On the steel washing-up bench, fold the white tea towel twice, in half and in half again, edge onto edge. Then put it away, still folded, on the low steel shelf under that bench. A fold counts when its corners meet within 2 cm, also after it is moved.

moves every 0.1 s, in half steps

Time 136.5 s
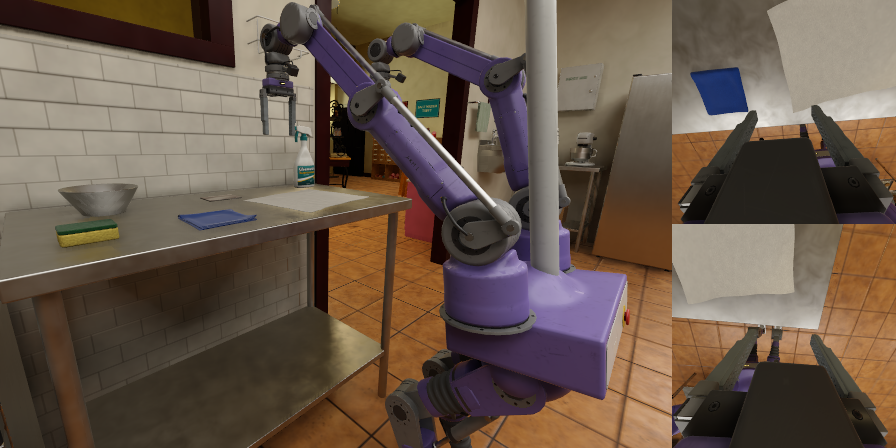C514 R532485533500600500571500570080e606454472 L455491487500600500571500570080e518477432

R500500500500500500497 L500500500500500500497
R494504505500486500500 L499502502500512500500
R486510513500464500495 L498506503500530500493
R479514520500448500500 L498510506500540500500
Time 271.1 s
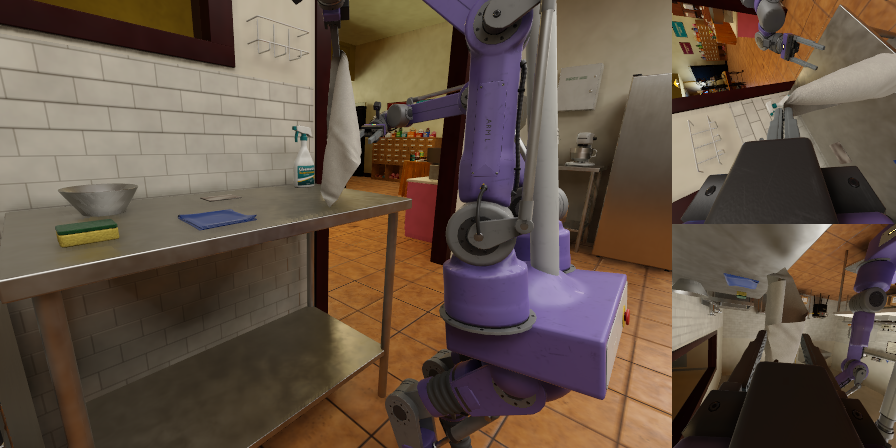C514 R517494523458531415590500456050e600463490 L496435490509555583500584445002e564448395

hold
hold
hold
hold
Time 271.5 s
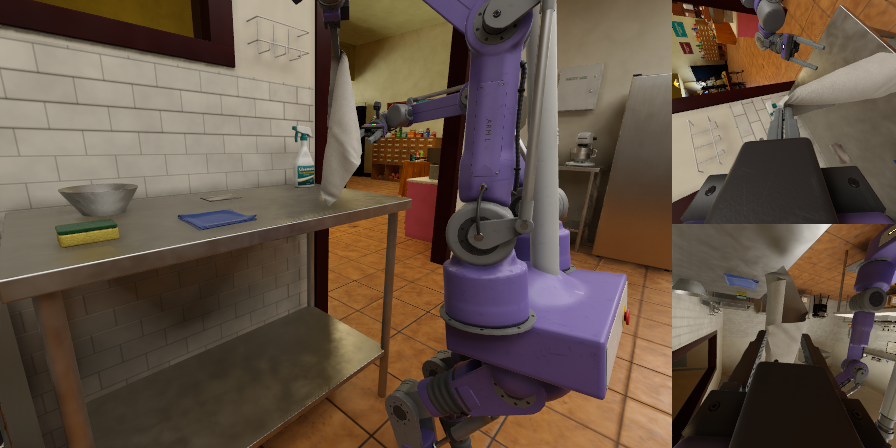C514 R517494523458531415590500456050e600463490 L496435490509555583500584445002e564448395

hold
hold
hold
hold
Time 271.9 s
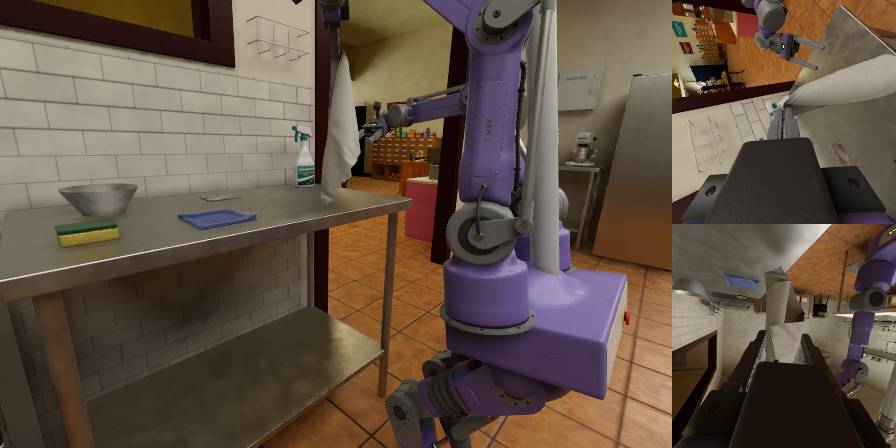C514 R517494523458531415590500456050e600463490 L496435490509555583500584445002e564448395

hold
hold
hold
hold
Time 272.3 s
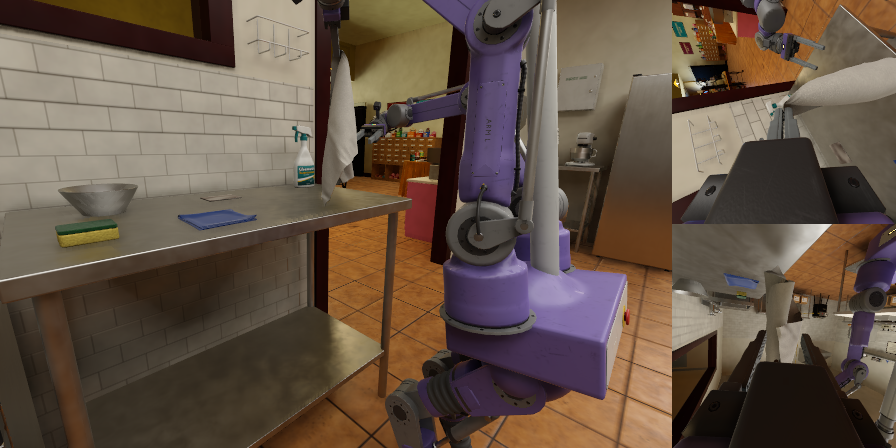C514 R517494523458531415590500456050e600463490 L496435490509555583500584445002e564448395

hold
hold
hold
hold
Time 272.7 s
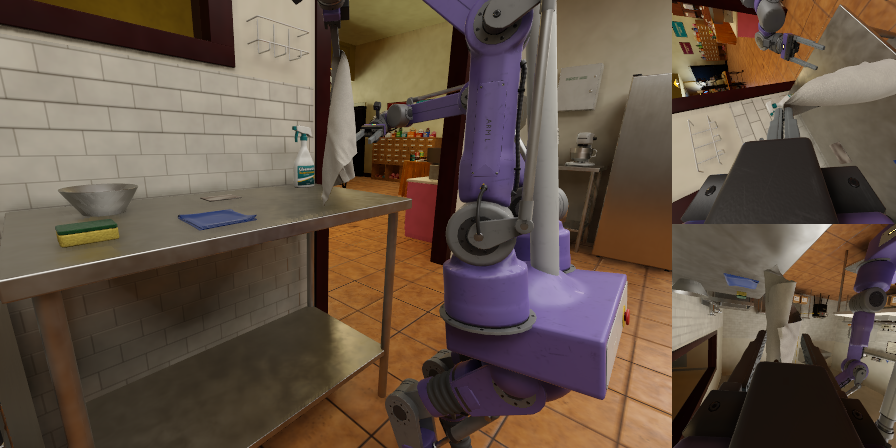C514 R517494523458531415590500456050e600463490 L496435490509555583500584445002e564448395

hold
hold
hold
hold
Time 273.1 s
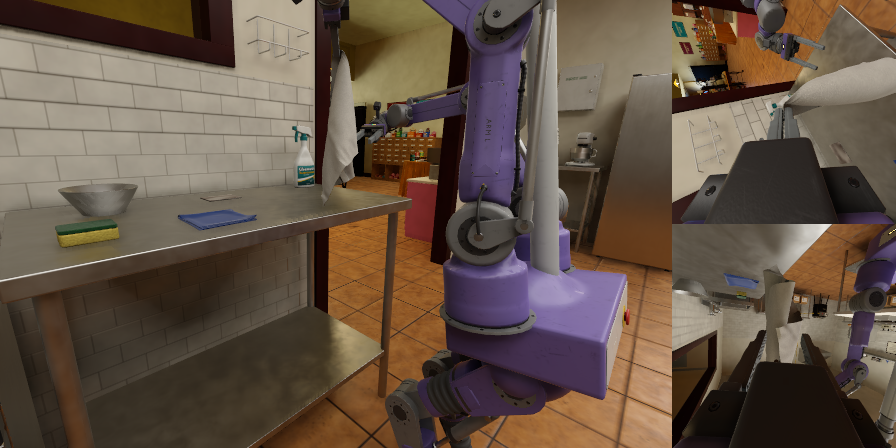C514 R517494523458531415590500456050e600463490 L496435490509555583500584445002e564448395

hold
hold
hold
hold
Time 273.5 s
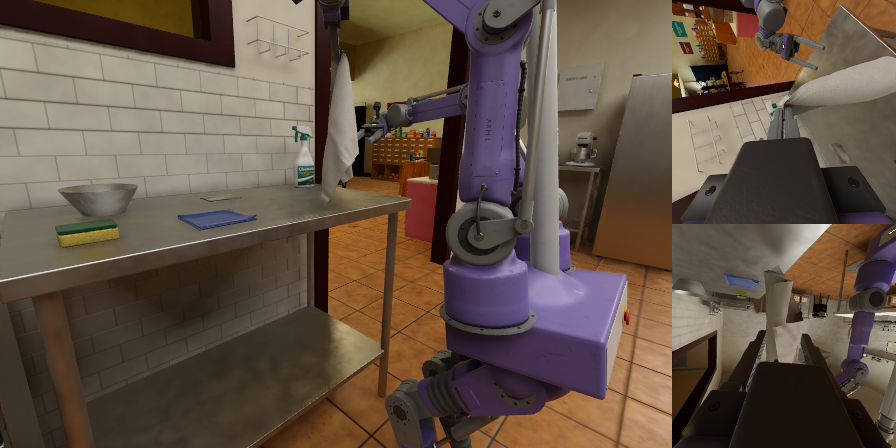C514 R517494523458531415590500456050e600463490 L496435490509555583500584445002e564448395

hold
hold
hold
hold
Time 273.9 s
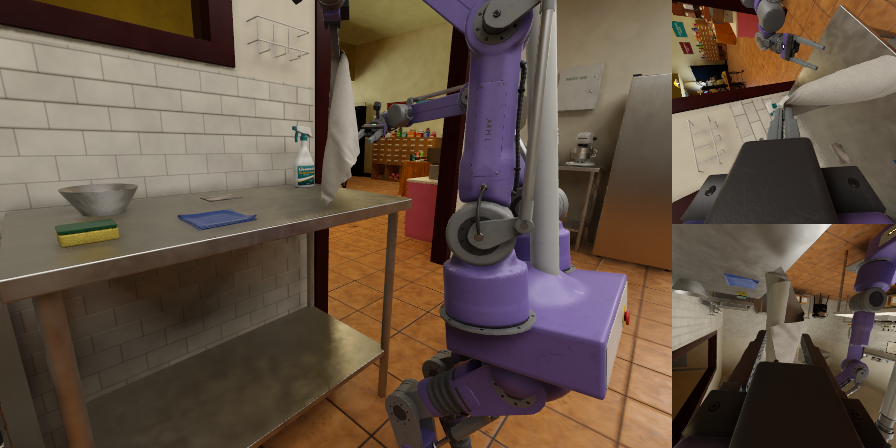C514 R517494523458531415590500456050e600463490 L496435490509555583500584445002e564448395

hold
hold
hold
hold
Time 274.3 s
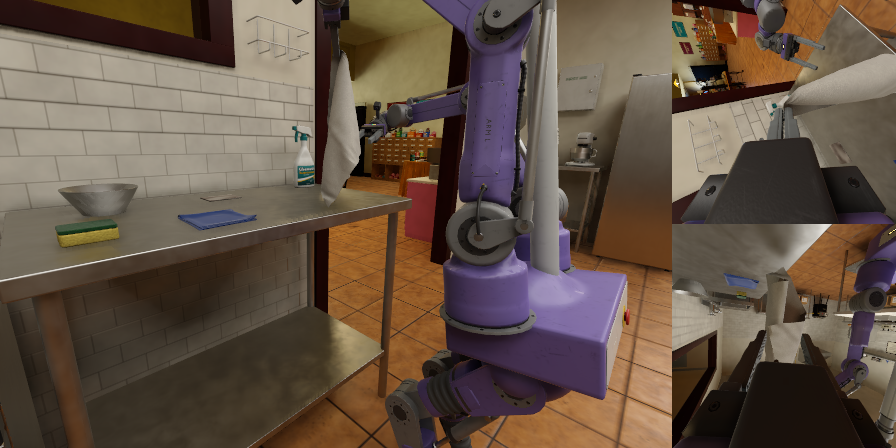C514 R517494523458531415590500456050e600463490 L496435490509555583500584445002e564448395

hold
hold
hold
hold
R502502497 L499508497489500512500
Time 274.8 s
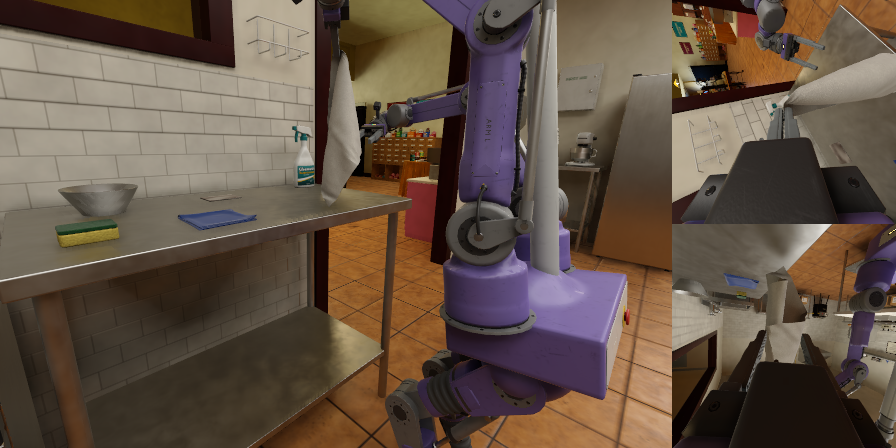C514 R517494523458531415590500456050e600463490 L496436490509556583499583444002e564448395

R503504495 L499514494478498524500
R503504495 L500514493473498528500
R503504495 L500514493472498529500
R505504493 L499512494474500531500
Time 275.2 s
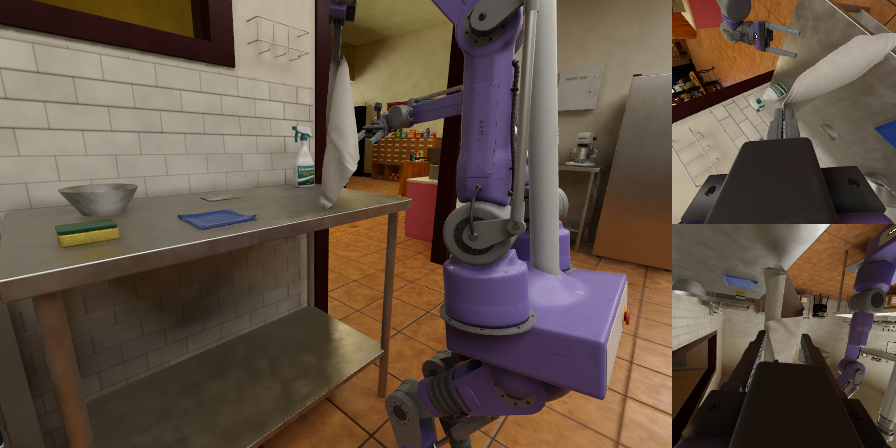C514 R518495522458531415590500456050e601462489 L496439488494571570484568429002e561449396

R505504493 L501512496475502529500
R503504495 L502510494475504529500
R503504495 L500508493475506529500
R503504495 L499508494477508530500
